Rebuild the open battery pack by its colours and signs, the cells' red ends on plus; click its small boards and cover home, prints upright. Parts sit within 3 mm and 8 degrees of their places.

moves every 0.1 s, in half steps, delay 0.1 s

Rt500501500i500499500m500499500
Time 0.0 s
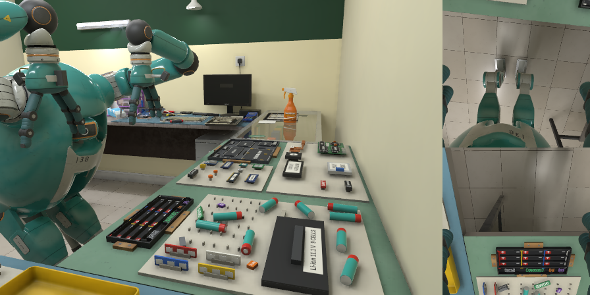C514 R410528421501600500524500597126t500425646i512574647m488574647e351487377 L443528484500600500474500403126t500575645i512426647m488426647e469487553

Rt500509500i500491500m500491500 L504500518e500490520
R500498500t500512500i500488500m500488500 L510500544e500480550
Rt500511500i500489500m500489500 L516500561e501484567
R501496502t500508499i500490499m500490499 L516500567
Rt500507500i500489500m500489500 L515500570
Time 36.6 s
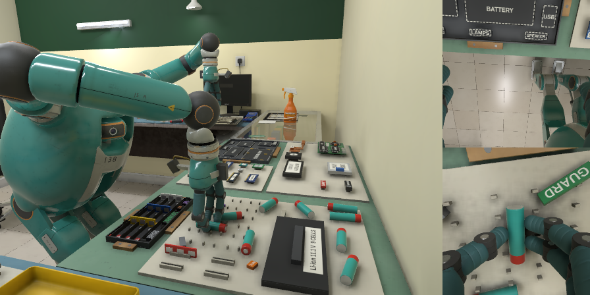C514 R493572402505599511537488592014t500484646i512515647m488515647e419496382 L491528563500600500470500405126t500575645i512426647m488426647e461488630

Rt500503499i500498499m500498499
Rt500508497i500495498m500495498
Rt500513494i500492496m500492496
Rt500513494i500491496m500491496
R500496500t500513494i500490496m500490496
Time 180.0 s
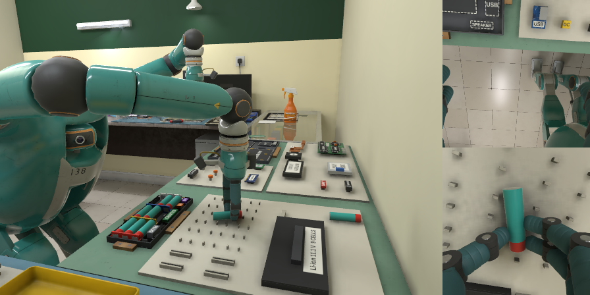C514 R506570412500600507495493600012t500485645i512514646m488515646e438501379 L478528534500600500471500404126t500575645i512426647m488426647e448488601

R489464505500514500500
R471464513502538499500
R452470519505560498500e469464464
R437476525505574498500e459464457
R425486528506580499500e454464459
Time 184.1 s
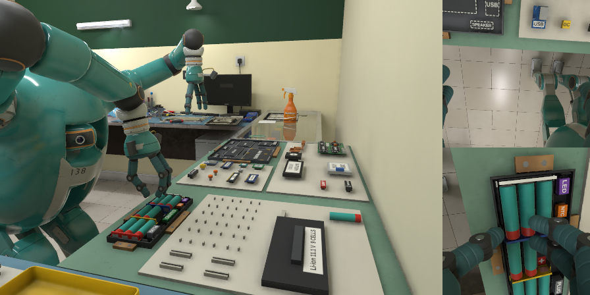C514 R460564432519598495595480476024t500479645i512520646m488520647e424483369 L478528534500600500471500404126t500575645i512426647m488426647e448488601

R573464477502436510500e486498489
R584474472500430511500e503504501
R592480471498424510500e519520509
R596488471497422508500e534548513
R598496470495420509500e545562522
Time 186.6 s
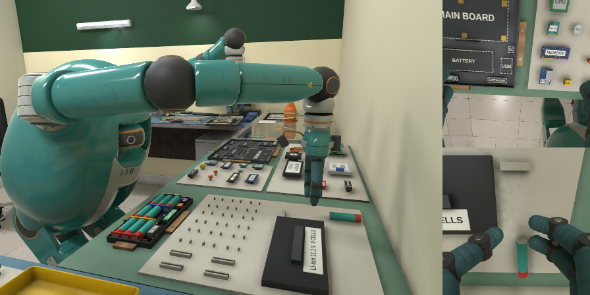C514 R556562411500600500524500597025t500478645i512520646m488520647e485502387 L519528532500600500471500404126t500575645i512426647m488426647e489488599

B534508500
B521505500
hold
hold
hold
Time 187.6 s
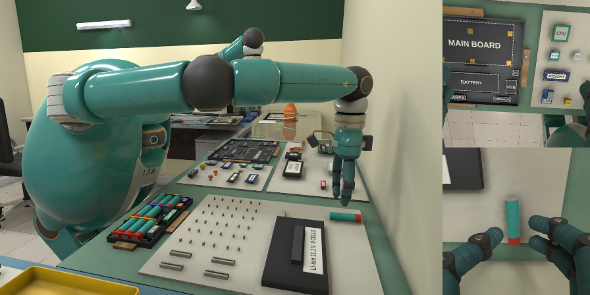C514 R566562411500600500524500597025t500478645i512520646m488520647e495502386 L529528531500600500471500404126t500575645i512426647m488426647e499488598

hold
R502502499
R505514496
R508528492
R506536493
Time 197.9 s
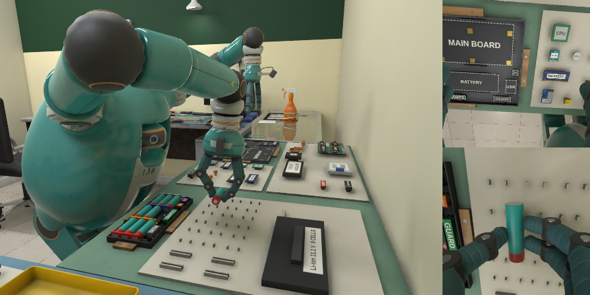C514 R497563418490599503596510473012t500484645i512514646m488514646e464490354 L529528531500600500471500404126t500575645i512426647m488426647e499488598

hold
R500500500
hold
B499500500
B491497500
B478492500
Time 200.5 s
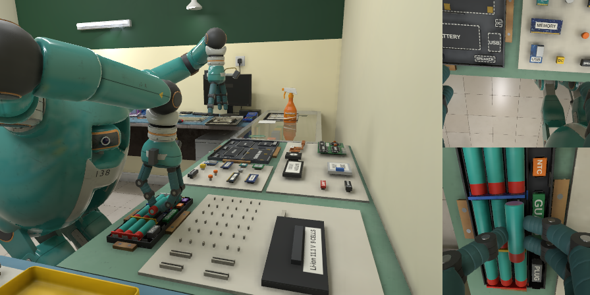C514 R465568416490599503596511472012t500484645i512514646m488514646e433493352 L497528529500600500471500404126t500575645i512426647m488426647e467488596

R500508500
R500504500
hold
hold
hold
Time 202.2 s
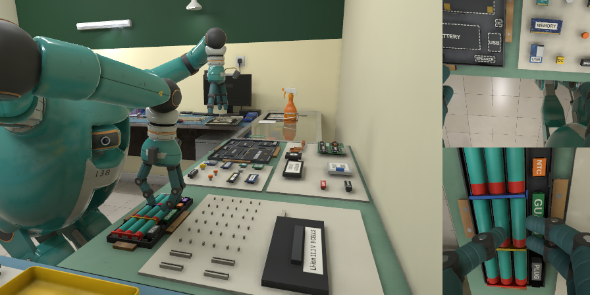C514 R465565416490599503596510472018t500482645i512517646m488517647e433492352 L497528529500600500471500404126t500575645i512426647m488426647e467488596

R500492500
R500496500
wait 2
Rt500508500i500510500m500491500
Rt500529487i500525501m500474487
Rt500538476i500527501m500472485
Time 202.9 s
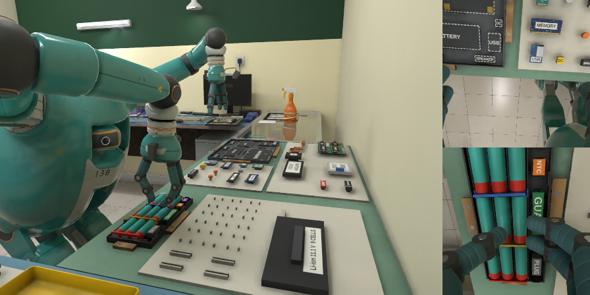C514 R465564416490599503596510472016t500485645i512521646m488514647e432491352 L497528529500600500471500404126t500575645i512426647m488426647e467488596

Ri500525500m500478487
Ri500515499m500482486
Rm500483486
Rm500484486
Rt500509491m500485486
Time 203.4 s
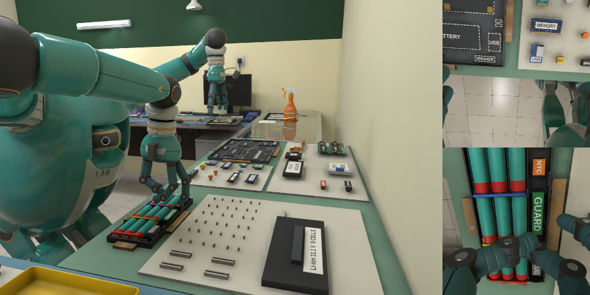C514 R465564416490599503596510472000t500512630i512550647m488498636e432491352 L497528529500600500471500404126t500575645i512426647m488426647e467488596

Rm500485485
hold
Rt500508490m500486485
Rt500508490m500486485
R501500502499496498500m500485484
R502502514498476495500t500507491m500485484
R503506531498454490500
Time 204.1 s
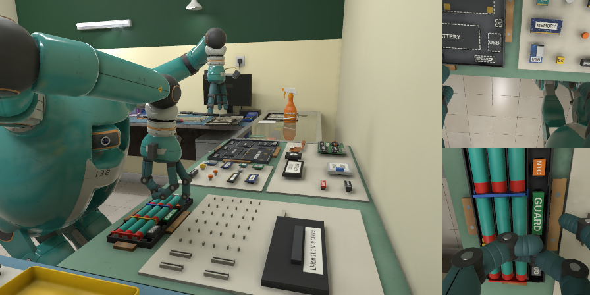C514 R465564417491600502597509476000t500514626i512550647m488496631e434491353 L497528529500600500471500404126t500575645i512426647m488426647e467488596

R504512549501432487500t500507492e538502527
R506516554501420488500t500507493e544506531
R503516542501432493500e535510526
R502516525501456497500t500507495e522512516
R500512511500478500500t500506495e512510508
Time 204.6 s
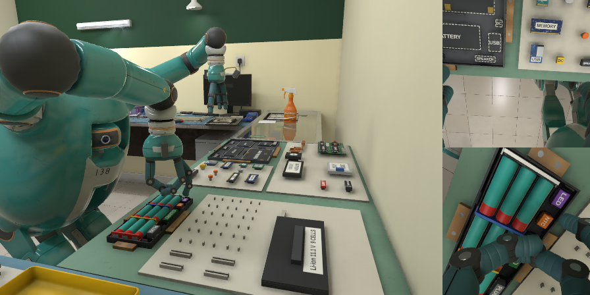C514 R466568428500600500594500535000t500514626i512550647m488496630e444494360 L497528529500600500471500404126t500575645i512426647m488426647e467487596

Re501502502
hold
hold
R500500500
R498506501
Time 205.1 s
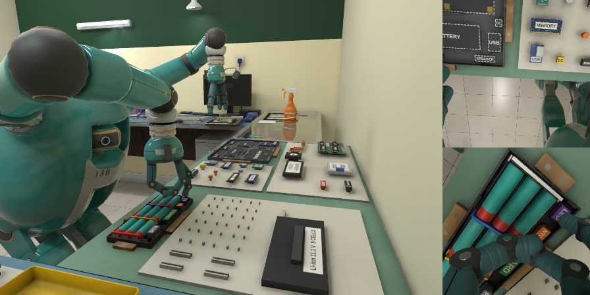C514 R466568429500600500591500540000t500514626i512550647m488496630e444494360 L497528529500600500471500404126t500575645i512426647m488426647e467488596

R498510501
R498510501
R500512500
R500512500
R500514500
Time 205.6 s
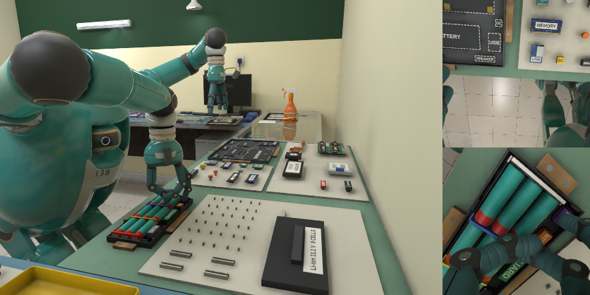C514 R466571429501600500592499540000t500514626i512550646m488496630e444495360 L497528529500600500471500404126t500575645i512426647m488426647e467488596

R499518498i500502501
R499520498i500503502
R497524499i500505503
R500500500499500503500
R499500498498500505500
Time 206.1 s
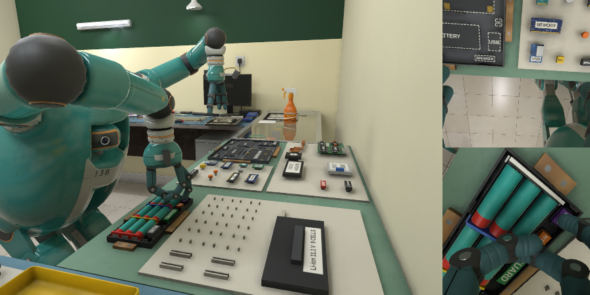C514 R466571429503600502591496540000t500514626i512551647m488496630e443496359 L497528529500600500471500404126t500575645i512426647m488426647e467488596

Ri500504502
Rt500506495i500499500
R500504500i500497498
Ri500497496
R498502501497500503500i500498496
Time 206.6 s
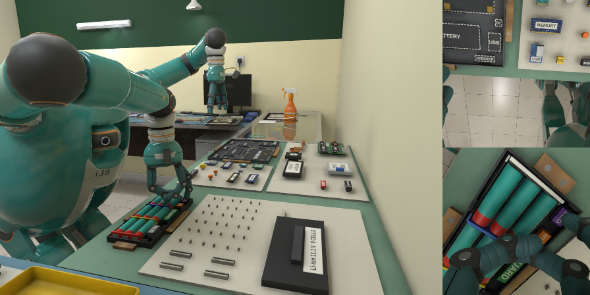C514 R467571429502600501591498540000t500514626i512553646m488496630e444496359 L497528529500600500471500404126t500575645i512426647m488426647e467488596

R497492499497500503500t500507493i500494496
R498482496i500495499
R495480485i500499502
R492488471t500506494i500502503
R491500465t500506495i500503503
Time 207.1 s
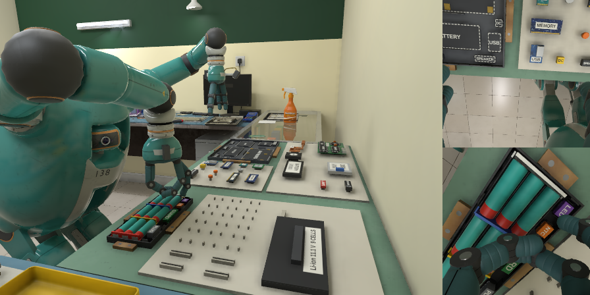C514 R465568426501600500592500540000t500514626i512549645m488496630e441494357 L497528529500600500471500404126t500575645i512426647m488426647e467488596

R491510469
R495510483
R498504495
hold
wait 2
R502502504
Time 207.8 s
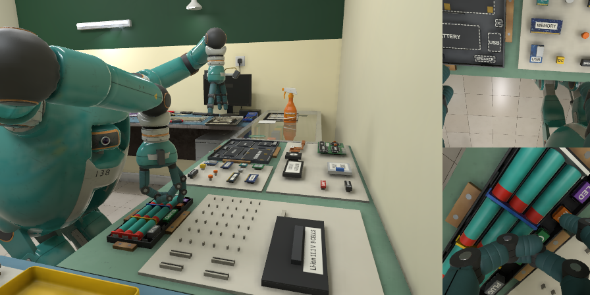C514 R464569422500600500592500540000t500514626i512551647m488496630e437495354 L497528529500600500471500404126t500575645i512426647m488426647e467488596

R502504505
R502508504
R500512500
R500512500
R497514499
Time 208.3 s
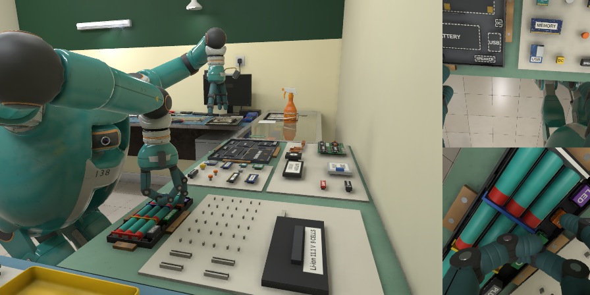C514 R464571422501600500592499540000t500514626i512551647m488496630e438496355 L497528529500600500471500404126t500575645i512426647m488426647e467488596

R497518499499500503500
R497520499
R497524499
R502500499500500500500i500501503
R497498499498500505500i500502504
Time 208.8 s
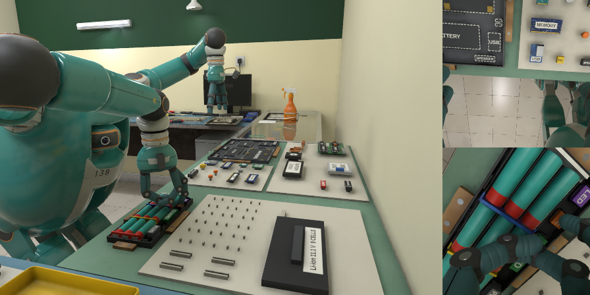C514 R464571422504600502591495540000t500514626i512551646m488496630e436496353 L497528529500600500471500404126t500575645i512426647m488426647e467488596

hold
Ri500499501
Ri500498499
Ri500497497
Ri500497496
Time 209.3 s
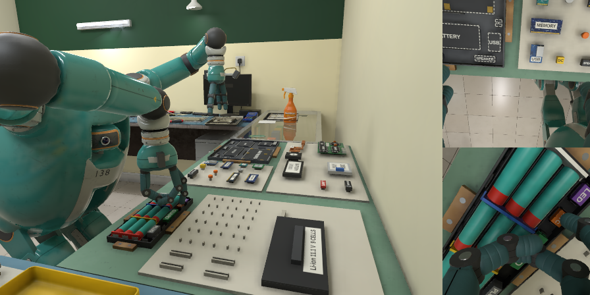C514 R465571422502600501592498540000t500514627i512552647m488496630e437496354 L497528529500600500471500404126t500575645i512426647m488426647e467488596

R497496499498500505500i500496496
R497484497t500507493i500496498
R496480486i500500501
R492484473t500506493i500502502
R488492462t500506495i500503503
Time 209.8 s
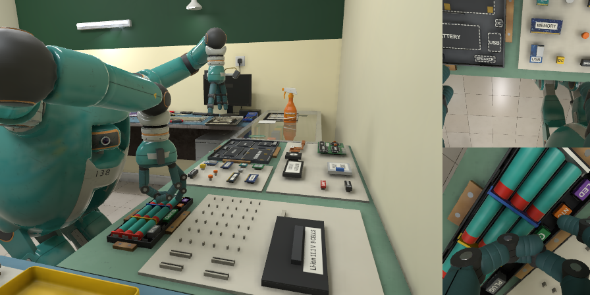C514 R463568419500600500592500540000t500514626i512549645m488496630e434494352 L497528529500600500471500404126t500575645i512426647m488426647e467488596

R486500454
R490506456
R491510465
R493508479
R497504493
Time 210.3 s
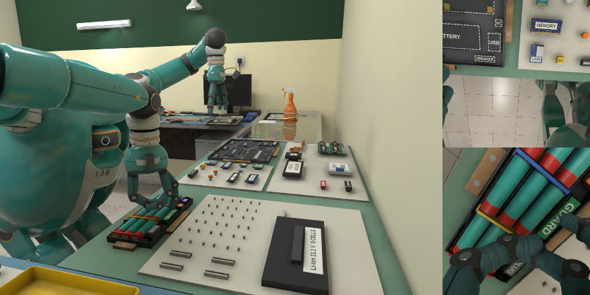C514 R460569409500600500592500540000t500514626i512551647m488496630e424495346 L497528529500600500471500404126t500575645i512426647m488426647e467488596

hold
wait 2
R502502499
R501504497500498500500
R501508497
R501510497
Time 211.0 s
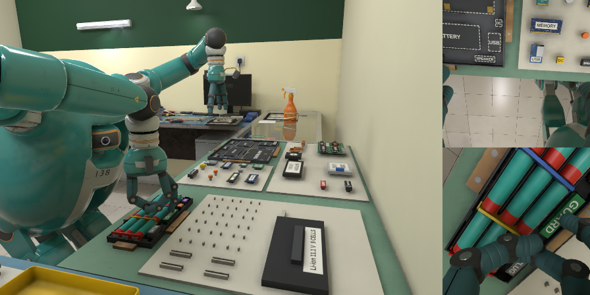C514 R460570409500600500591500541000t500514626i512551647m488496630e424495346 L497528529500600500471500404126t500575645i512426647m488426647e467488596

R500510500
R499514498
R497518499
R497520499i500501501
R497522499i500501502
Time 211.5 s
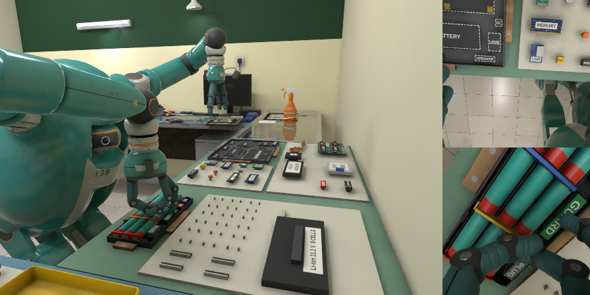C514 R461571409502600501591498541000t500514626i512551645m488496630e423496346 L497528529500600500471500404126t500575645i512426647m488426647e467488596

R502500499500500500500i500501503
R499500498498500505500i500502504
R500502500
Ri500499501
Ri500498499
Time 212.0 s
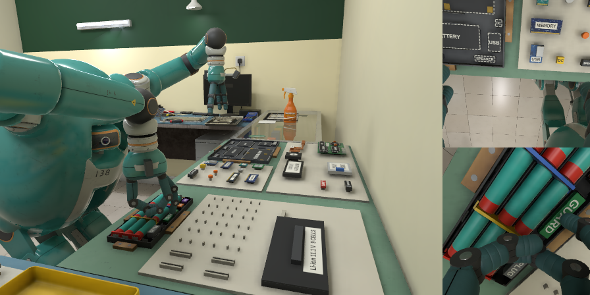C514 R461571409502600502591497541000t500514626i512552648m488496630e422496346 L497528529500600500471500404126t500575645i512426647m488426647e467488596

Ri500497497
R498504501497500503500i500498496
R497496499497500503500i500497496
R497484499497500503500t500506493i500496497
R495478483t500506492i500499501
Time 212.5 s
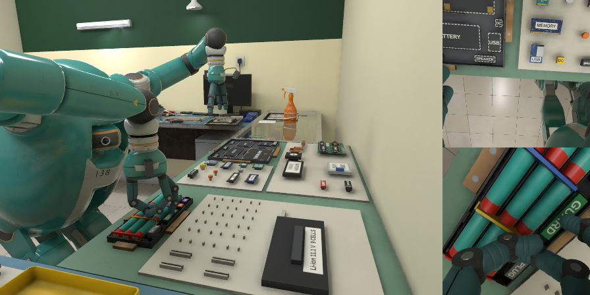C514 R460570409501600500591499541000t500514626i512549644m488496630e423495346 L497528529500600500471500404126t500575645i512426647m488426647e467488596

R489480461t500506493i500501503
R483488442t500506495i500502503
R479496433
R481504436
R485508446t500506495
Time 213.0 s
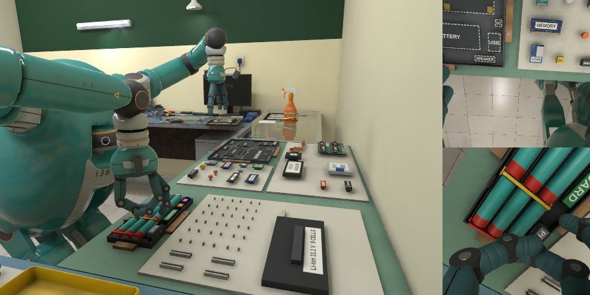C514 R456567396500600500591500541000t500514626i512551646m488496629e406493341 L497528529500600500471500404126t500575645i512426647m488426647e467488596

R492506466
R496502486
hold
hold
hold
R501502502
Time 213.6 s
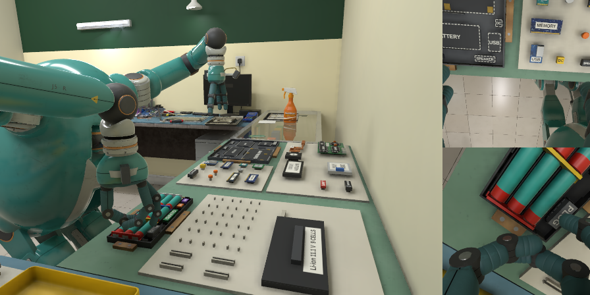C514 R455568389500600500591500541000t500514626i512551646m488496629e401493340 L497528529500600500471500404126t500575645i512426647m488426647e467488596

R501506502
R500510500
R500510500
R500510500
R500514500i500501501
